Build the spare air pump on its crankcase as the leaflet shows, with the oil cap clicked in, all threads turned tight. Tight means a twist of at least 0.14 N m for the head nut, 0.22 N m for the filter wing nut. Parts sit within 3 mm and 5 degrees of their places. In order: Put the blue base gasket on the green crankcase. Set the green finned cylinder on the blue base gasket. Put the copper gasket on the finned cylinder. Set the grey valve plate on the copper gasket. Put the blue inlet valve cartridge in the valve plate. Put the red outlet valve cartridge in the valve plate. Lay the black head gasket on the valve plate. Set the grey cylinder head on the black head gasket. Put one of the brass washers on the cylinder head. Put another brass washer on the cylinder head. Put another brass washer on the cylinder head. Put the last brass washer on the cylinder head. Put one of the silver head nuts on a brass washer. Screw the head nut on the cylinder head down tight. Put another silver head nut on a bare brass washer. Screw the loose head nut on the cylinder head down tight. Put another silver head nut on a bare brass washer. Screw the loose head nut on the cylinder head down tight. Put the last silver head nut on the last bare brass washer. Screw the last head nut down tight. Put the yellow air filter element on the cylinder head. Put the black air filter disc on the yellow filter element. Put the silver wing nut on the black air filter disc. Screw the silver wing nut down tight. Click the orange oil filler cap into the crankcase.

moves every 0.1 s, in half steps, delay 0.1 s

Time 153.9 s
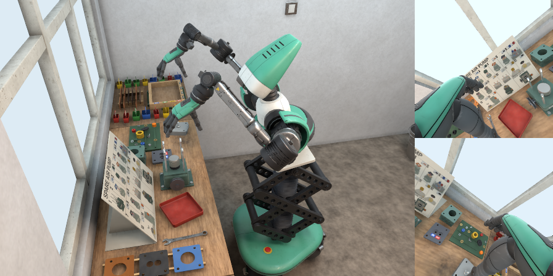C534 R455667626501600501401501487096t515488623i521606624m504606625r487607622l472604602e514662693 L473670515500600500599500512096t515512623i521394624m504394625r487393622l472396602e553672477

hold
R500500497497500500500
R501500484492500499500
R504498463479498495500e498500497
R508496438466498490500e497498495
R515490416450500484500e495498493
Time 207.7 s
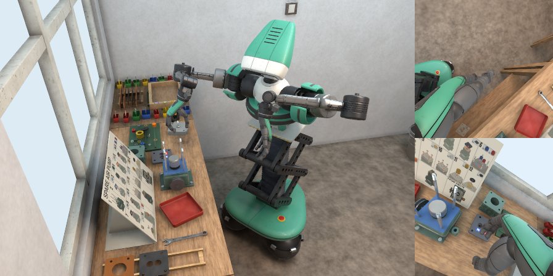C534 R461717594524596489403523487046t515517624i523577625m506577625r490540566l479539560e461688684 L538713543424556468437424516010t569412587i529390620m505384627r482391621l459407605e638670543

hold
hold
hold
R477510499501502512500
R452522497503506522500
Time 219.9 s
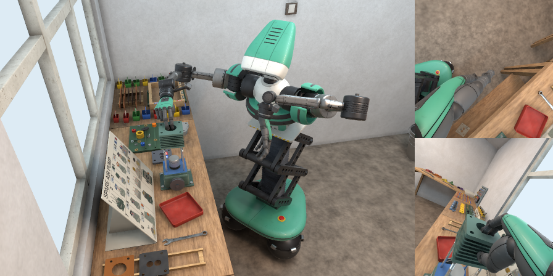C534 R454698564512584447491448415023t510528623i524565625m505568626r490543556l478542551e461692691 L538713543424556468437424516010t569412587i529390620m505384627r482391621l459407605e638670543

R503490505
R503488505
R503486505
hold
R505484507
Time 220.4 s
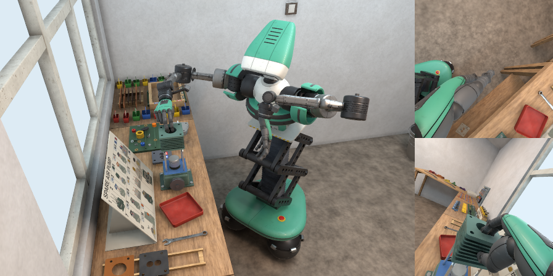C534 R454700564513584448491448415023t510528623i524565625m505568626r490543556l478542551e461692691 L538713543424557468437424516010t569412587i529390620m505384627r482391621l459407605e638670543

hold
R506484505
R506482505
R505484507
hold
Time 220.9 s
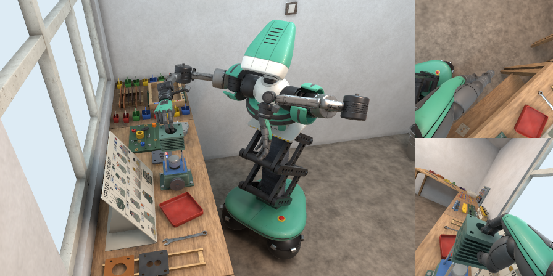C534 R454701564513584448491448415023t510528623i524565625m505568626r490543556l478542551e461692691 L538713543424557468437424516010t569412587i529390620m505384627r482391621l459407605e638670543

R502486506
R503488505
R503488505
R505488504
R503486505
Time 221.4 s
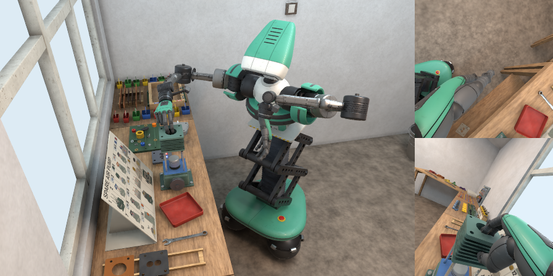C534 R454702564513584448491448415023t509528623i524565625m505568626r490543556l478542551e461693691 L538713543424557468437424516010t569412587i529390620m505384627r482391621l459407605e638670543

R505486507
R505482507
hold
hold
R503502505
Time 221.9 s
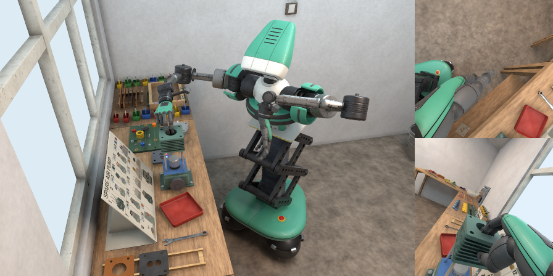C534 R454703564513584448491448415023t509528623i524565625m505568626r490543556l478542551e461693692 L538713543424557468437424516010t569412587i529390620m505384627r482391621l459407605e638670543

R503522505e500508507
R503536505e500510507
R503532505
R505528507
R505524507
